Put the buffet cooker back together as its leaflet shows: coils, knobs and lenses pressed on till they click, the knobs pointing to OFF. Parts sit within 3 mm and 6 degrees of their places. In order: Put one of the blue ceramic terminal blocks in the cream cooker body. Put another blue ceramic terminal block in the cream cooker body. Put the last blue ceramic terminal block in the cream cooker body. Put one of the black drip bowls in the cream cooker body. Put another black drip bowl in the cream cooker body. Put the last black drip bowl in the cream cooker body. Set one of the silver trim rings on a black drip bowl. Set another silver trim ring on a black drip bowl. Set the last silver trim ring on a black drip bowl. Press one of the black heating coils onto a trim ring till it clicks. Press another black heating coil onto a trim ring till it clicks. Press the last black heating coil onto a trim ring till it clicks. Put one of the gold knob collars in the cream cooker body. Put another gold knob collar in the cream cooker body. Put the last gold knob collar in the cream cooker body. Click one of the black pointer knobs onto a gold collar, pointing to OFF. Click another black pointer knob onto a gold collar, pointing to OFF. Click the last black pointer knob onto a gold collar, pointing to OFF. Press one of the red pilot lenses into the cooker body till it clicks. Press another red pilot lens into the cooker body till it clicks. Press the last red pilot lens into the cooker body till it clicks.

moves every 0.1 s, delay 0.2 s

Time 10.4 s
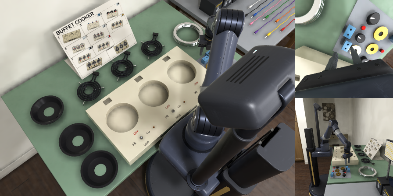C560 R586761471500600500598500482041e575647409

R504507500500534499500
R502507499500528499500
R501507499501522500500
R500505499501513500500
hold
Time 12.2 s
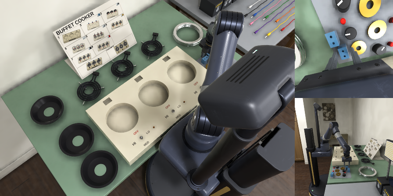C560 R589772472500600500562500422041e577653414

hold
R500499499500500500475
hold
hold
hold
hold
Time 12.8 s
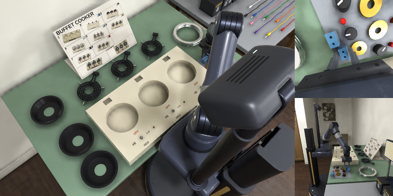C560 R589773472500600500562500422030e577654414

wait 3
R500492499
R499483499
R495468497
R488457494501500500500
R474455488502499500500
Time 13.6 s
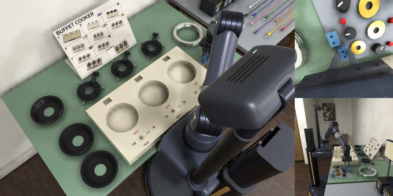C560 R589769472500600500562500422025e577652413

R460460482502499500500
R448471477502499500500
R443483474502499501500
R440492472502499501500
R438497472502500501500
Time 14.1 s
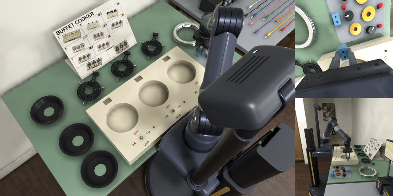C560 R572749465500600504563503423025e566636398

R438499472502500501500
R440498473502499501500
R439498473503499500500
R439499473503499500500
R439499472502499501500
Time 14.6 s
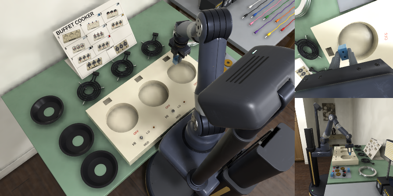C560 R539747450499600508564506424025e552629386

R440499473502499501500
R440501474502499501500
R445503476502499501500
R455507480
R467510486501500501500
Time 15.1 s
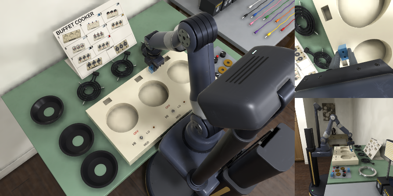C560 R506747435499599513565510425025e538628378

R482511492
R493511497
R500506500
R501502500
hold
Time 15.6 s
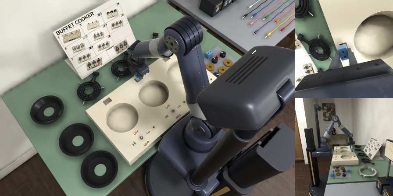C560 R490752428498599514566512425025e529631378

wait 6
R501499500
hold
hold
R501501501
R501503501500499501500
R500504502
R500504501
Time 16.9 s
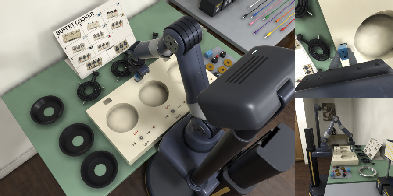C560 R490753428498599514566512425025e529631379

R500504501500499501500
R501503499
R501501496
R500501495498500500500
R500502498494500499500
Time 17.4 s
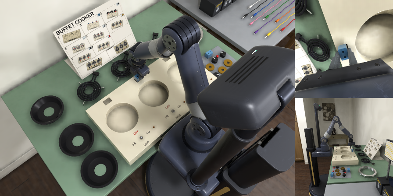C560 R490755429496599514567513427025e528632380

R501502500490500499500
R501503501490500499500
R501503501493500499500
R501504500496500499500
R501504500
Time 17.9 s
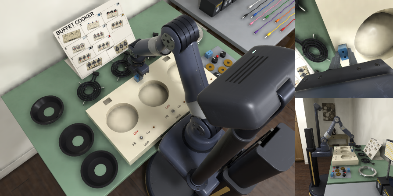C560 R490756429498600503567504425025e527634384

R501505501
R501505501
hold
R501501500
hold
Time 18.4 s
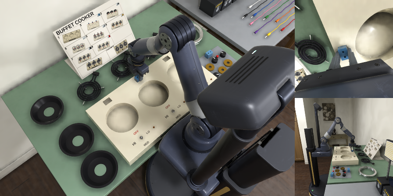C560 R490759429499600499567500425025e526637386

hold
R501499500
hold
hold
hold
R501500500500500500515
R501500500500500500510
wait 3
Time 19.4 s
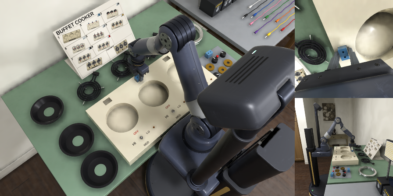C560 R490759429499600499567500425035e526637386

hold
R500493500
R502487501
R509481504
R519480509
R535484516
R548491523500501500505
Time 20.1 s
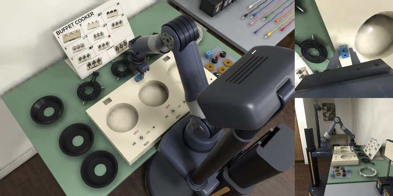C560 R492753430499600499567500425035e530633384

R556497528
R557502528
R558505528501501499500
R557506528
R558506529500501499500
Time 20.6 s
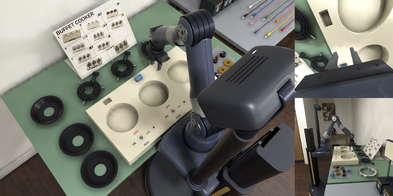C560 R520750444498600499566501425040e544632390

R558506529
R557506528500501500500
R558507529
R559507529501501499500
R557506529
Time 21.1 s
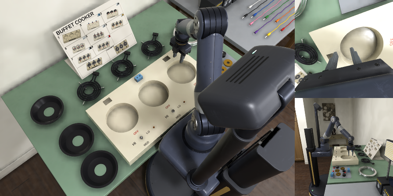C560 R548753458499600499564500424040e555636398

R557506529501501499500
R557508529500502499500
R553509526
R547511523
R535513517
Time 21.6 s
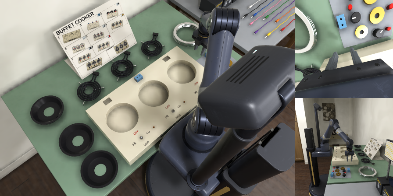C560 R579757474499600500563500422040e571646409

R523515511
R511514505
R503511501
R499506499
hold
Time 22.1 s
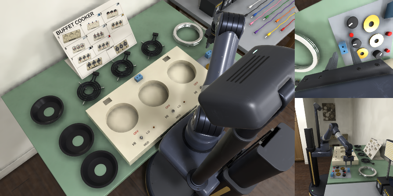C560 R596764483500600499562500422040e580657416

hold
hold
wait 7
R499502499500501500500
R499506500
R500511500
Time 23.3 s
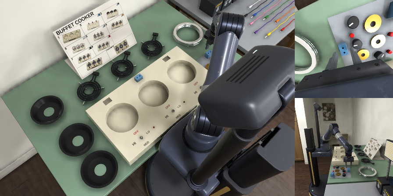C560 R596766483500600500562500422040e580658416

R500514500501500500500
R500512499
R500507499
R500503499
hold
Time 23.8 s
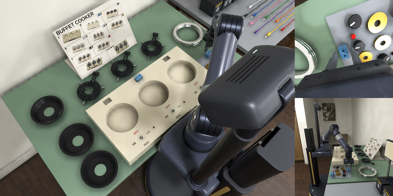C560 R596772483500600500562500421040e580661418

hold
R500499499500500500475
hold
hold
hold
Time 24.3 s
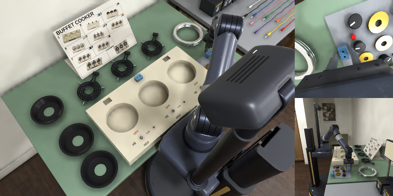C560 R596773483500600500562500421033e580661419

hold
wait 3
R500494500
R498486499
R492475497
R484467495501500500500
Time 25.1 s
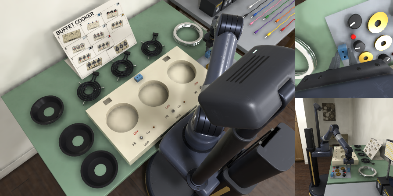C560 R596771483500600500562500421025e580661418

R470466491502499500500
R457469486503499500500
R449474484504499500500
R445479483504499501500
R443484482503498501500
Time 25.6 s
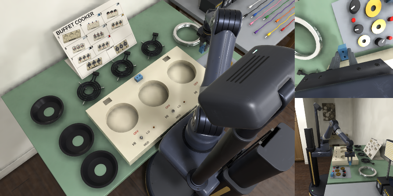C560 R581755478500600504562503422025e573648410

R444486483503498501500
R444488483503499501500
R445490483503499501500
R447494484503499500500
R452498485503499500500
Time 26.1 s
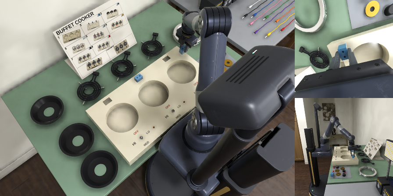C560 R550748469499599511564509424025e558637399

R465506489502499501500
R477513492
R489514496
R497511498
hold
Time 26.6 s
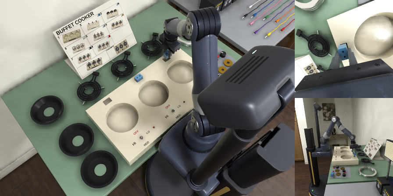C560 R530751463498599514565512425025e548635395

hold
hold
R500500500
hold
hold
R501499499
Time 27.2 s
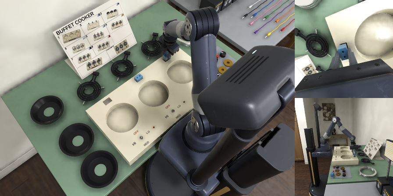C560 R529753463498599514565512425025e547636396

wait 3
R500500500
R501502500
R501504500
R501505500501500501500
R501503498
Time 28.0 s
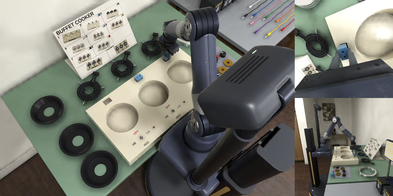C560 R529753463498599514565512425025e547637397

R501501495
R500500495498500500500
R500501498494500499500
R500502500490500499500
R500502500490500499500
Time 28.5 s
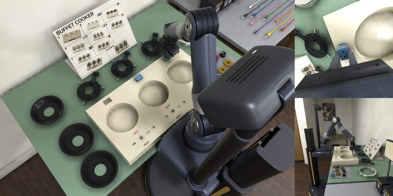C560 R529755463497599513565512425025e547638398

R501503500492500499500
R501504500
R501505500
R501505500
R501505500
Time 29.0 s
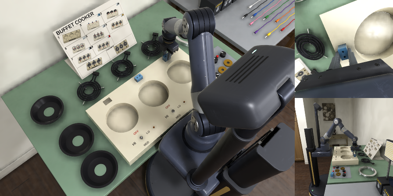C560 R529757463499600500565501424025e546641403

R500503500
hold
hold
R500499500
hold
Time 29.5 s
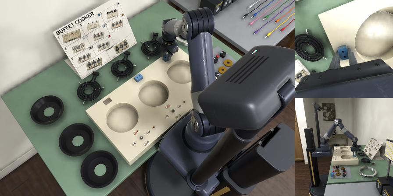C560 R529759463499600500565501424025e546643404

hold
R501499499
R501500499500500500515
R500500499500500500510
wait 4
R501493500
R502486500
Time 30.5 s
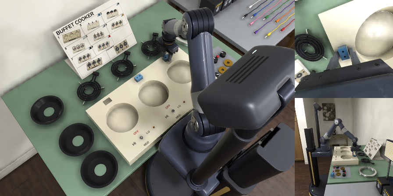C560 R529759463499600500565501424035e546643404

R511480499
R522480498500501500500
R540484498500503500500
R555491497500504500505
R563498497500504500500
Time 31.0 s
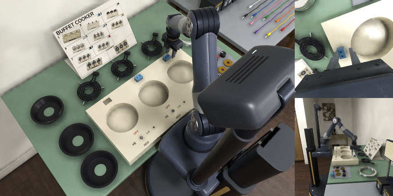C560 R536751463499600500565501424035e549639400

R564503497500504500500
R567506497500505499500
R566506497500505499500
R565506497500505499500
R565506497500505499500
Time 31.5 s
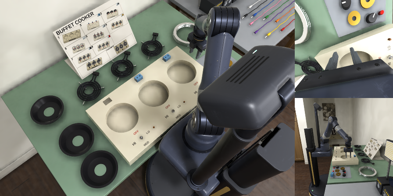C560 R571751462499600500558501418040e565637399

R565507497500505500500
R566507497500505500500
R566507497500504499500
R565508497500504499500
R559509497500504499500
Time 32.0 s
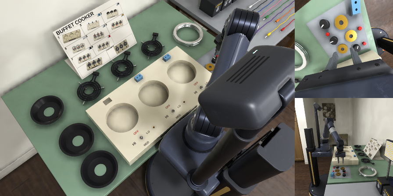C560 R607755461499600500550501413040e582641401

R554511497500504499500
R541514498500503499500
R526515498
R512514499
R504512500
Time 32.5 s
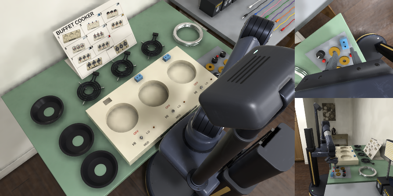C560 R635762459500600500544500410040e599651403

R500506500
hold
hold
hold
hold
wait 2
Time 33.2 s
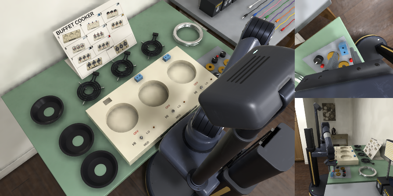C560 R637766459500600500544500410040e602654404

R499503500501501500500
R500508500501502500500
R500513499500502500500
R500515500
R500512500
R499508499
R499503499
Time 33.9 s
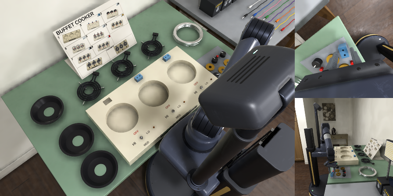C560 R638772460500600500542500409040e603658406

hold
R500499500500500500475
hold
hold
hold
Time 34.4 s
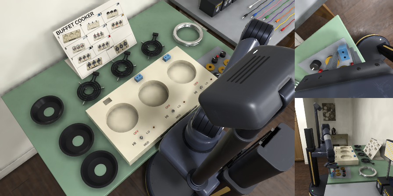C560 R638773460500600500542500409032e603658407

hold
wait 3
R499492499
R498483499
R492471497
R483462494
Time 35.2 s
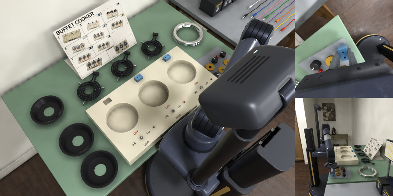C560 R637772459500600500542500409025e603658406

R467462488500499501500
R452468483500498501500
R442479479501497501500
R438488478501497502500
R436493477500497502500
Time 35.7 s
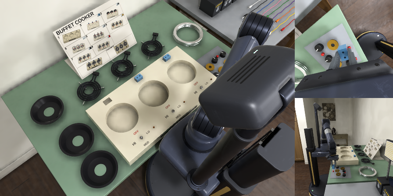C560 R624755455500600501544501410025e593642398

R437496477500497502500
R436497477500497502500
R436497477501497502500
R436497477501497502500
R436497477500497502500
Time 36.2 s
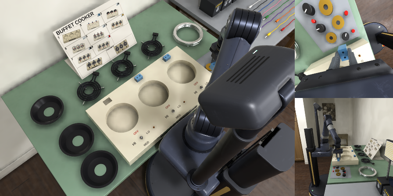C560 R590751443497600502549503413025e575630388

R436496478500497502500
R437497478501497502500
R437497478501497502500
R436497478500497502500
R437497478500497502500
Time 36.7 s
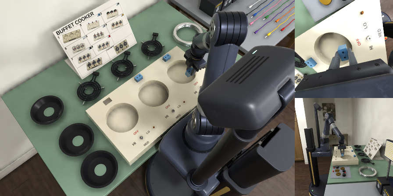C560 R555750431495600503553506416025e560624378

R437497478500497502500
R436497478501497503500
R436497479
R436497479500498502500
R436497479500497502500
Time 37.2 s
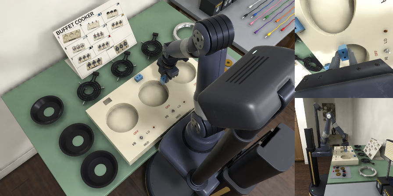C560 R517748417491600505558509419025e545623370

R436497478500496502500
R436497478500497503500
R435498478500497503500
R436499479500497502500
R439500480500498502500
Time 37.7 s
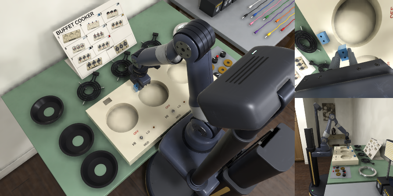C560 R486747406489599504562510422025e534625367

R443502481500498502500
R454506485
R466509489500499501500
R480511494
R493510498
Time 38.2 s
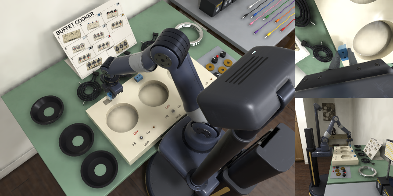C560 R455748395487599504564512424025e518632365

R500506500
hold
hold
hold
hold
